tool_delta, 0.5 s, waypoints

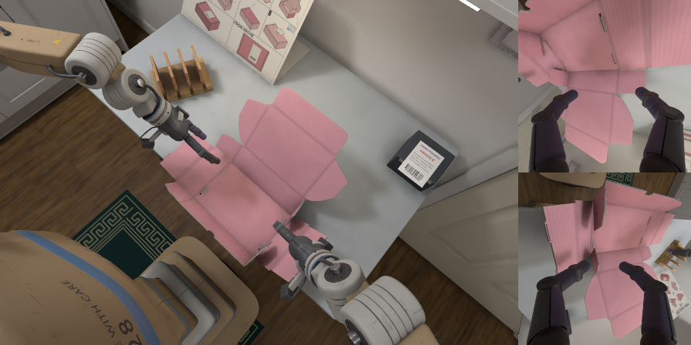R 93 676 97, -21 87 45, -71 -45 53, 44, tips 0 -31 146, 0 30 147. L -98 706 319, 58 80 -14, -40 43 81, 89, tips 0 56 147, 0 -49 147. Base. Camera 1670, 4 94 34, 100 -4 0

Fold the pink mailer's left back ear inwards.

R511565602532500500499t500500500i500500500 L477582547544461457476t500485500i500510500 B500500500
